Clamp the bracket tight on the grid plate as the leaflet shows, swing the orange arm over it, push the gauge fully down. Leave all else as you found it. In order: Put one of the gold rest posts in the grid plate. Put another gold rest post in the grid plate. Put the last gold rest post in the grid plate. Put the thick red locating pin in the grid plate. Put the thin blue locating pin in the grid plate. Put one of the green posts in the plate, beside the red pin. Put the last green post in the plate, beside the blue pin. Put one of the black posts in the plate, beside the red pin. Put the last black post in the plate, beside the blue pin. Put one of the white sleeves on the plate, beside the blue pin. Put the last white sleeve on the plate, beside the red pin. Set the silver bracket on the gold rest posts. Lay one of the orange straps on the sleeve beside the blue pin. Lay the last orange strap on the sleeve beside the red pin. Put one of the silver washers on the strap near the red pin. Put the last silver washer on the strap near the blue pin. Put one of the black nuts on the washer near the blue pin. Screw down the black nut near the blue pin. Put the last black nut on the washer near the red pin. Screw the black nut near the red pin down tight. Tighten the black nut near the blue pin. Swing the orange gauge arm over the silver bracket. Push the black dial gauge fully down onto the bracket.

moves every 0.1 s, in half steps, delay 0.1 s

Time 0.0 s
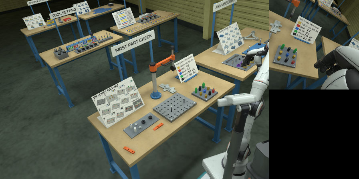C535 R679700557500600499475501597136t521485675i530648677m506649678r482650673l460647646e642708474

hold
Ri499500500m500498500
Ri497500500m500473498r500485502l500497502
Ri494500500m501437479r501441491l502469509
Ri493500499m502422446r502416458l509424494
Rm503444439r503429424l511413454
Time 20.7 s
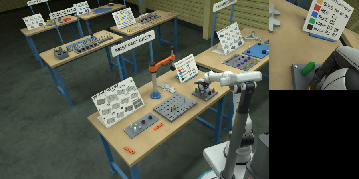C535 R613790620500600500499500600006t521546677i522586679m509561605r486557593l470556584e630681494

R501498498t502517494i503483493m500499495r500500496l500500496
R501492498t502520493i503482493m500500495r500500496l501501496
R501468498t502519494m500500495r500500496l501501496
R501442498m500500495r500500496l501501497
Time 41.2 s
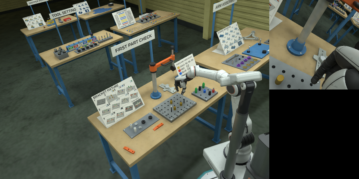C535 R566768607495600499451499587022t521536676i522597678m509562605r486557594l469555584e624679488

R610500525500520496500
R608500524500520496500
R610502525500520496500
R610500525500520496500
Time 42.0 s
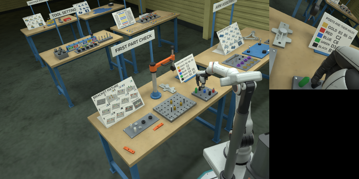C535 R616768619498600500481500598022t521536676i522597678m509562605r486557594l469555584e632679487

R608502524502522496500
R610506525500520496500
R599524521500518496500
R574558516502514496500
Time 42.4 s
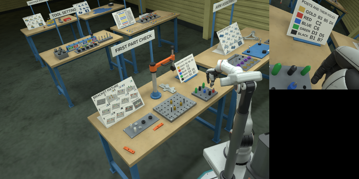C535 R638771624499600500496500600022t521536676i522597678m509562605r486557594l469555584e636680492

R544580510502508496500
R521582503
R504562500501502498500
R499542497
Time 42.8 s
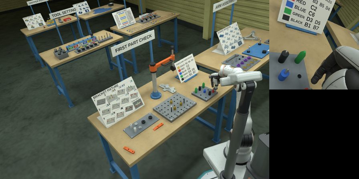C535 R644786626499600500499500600022t521536676i522597678m509562605r486557594l469555584e638682498

R499526497
R501510498
hold
hold
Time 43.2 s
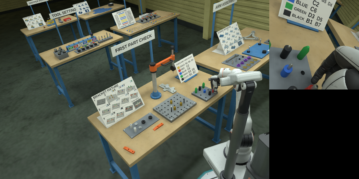C535 R644790626500600500500500600022t521536676i522597678m509562605r486557594l469555584e638683499

R499498497
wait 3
R498498499
hold
hold
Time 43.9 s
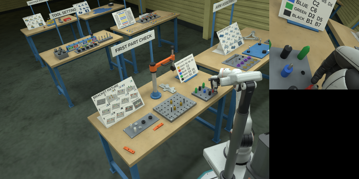C535 R644790626500600500500500600022t521536676i522597678m509562605r486557594l469555584e638683499

hold
R500498496t500504501i500494500
hold
Rt500504500i500494499
R501498498t500506500i500494500
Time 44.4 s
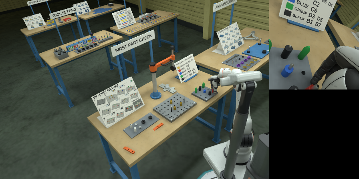C535 R644790626500600500500500600016t521540677i522592678m509562605r486557594l469555584e638683499

Rt500506500i500494500
hold
Rt500505500i501494500
Rt500506500i500499500
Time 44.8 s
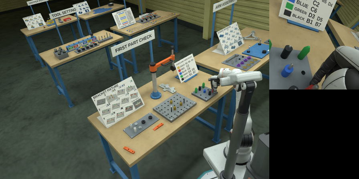C535 R644790626500600500500500600007t521545677i522587679m509562605r486557594l469555584e638683499

Rt500504499i500495499
Rt501511496i502489496m500500497r500501497l501501498
R501498498t502517494i503481493m500499495r500500496l501501496
R501492498t501519494i503481493r500500496
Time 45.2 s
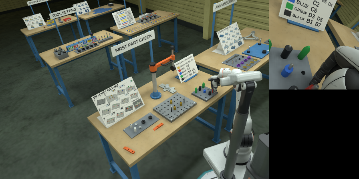C535 R644790626500600500500500600005t522547677i523584678m509562603r486557592l470556582e638683499

R501468498t502520494i503481494m500500495r500500496l501501496
R499442497m500500495r500500496l501501497
R500412496r500500496l501501497
R495396496m500500496r500501496l500501497
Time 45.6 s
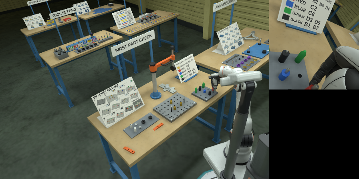C535 R644782625500600500500500600004t522547677i523584678m509562597r486557587l470557578e637682496

R477396489m500500496r500501496l500501497
R452412479
R425444466m500500496r499501496l500501497
R405476458
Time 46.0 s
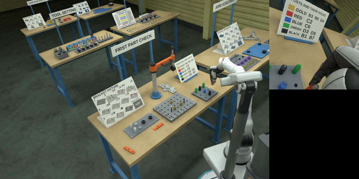C535 R634761622500600501500499600004t522547677i523584678m509562593r486558583l470559575e634678486

R397496456m500501497r499501497l500501498
R397498456m500502498r500502498
R397498456
R395498456
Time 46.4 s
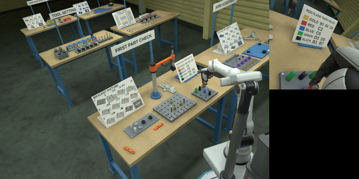C535 R615761614501600501500499600005t522547677i523584678m509563590r486559580l469560573e632677480

R397498456
R397498456
R398498457
R398498457
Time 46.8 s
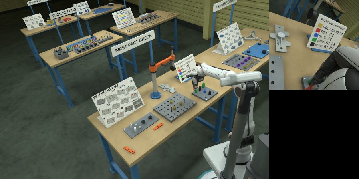C535 R592761604501600501500499600005t522547677i523584678m509564589r486560580l469560572e630676475

R398498457
R397498456
R398498455
R399498455
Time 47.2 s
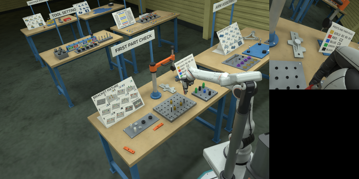C535 R570760595501600501500499600005t522547677i523584678m509564589r486560580l469560572e628677474

R398500457
R398500457
R401504456
R405514458
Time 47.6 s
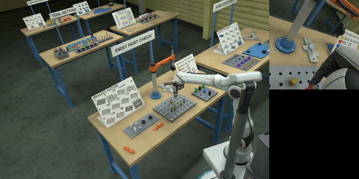C535 R547761586501600501500499600005t522547677i523584678m509564589r486560580l469560572e622677477

R426546469
R453576482
R479582492
R497570496t503519494r499501499
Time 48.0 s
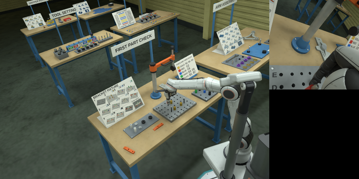C535 R533773580501600500500500600005t522547677i523584678m509564589r486560580l469560572e614680481

R504548500
R504530500
R504512500
hold
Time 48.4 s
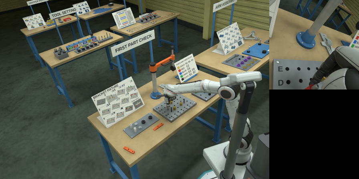C535 R532783580501600500499500600005t522547677i523584678m509564589r485561579l469560572e611681484

R503498499
R503498499499500502500
hold
hold
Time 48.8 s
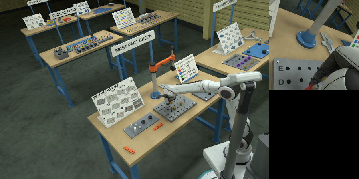C535 R532783580500600500499500600005t522547677i523584678m509564589r485561579l469560572e611681484

hold
hold
R503496499
R504496500
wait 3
R503498499
R504500500
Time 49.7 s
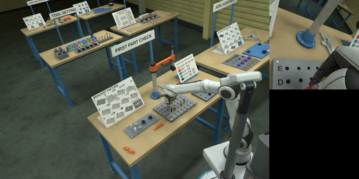C535 R533783580500600500499500600005t522547677i523584678m509564589r485561579l469560572e611681484

R504504500
R504504502
R502504501
R503506499
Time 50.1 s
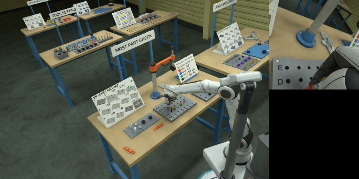C535 R533784580500600500499500600005t522547677i523584678m509564589r485561579l469560572e611681484

R503508499
R503508499
R503508499
R503510499
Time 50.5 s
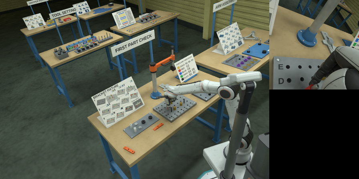C535 R533786581500600500499500600005t522547677i523584678m509564589r485561579l469560572e611681485

R503508499
R503508499
R503506499
R503506499
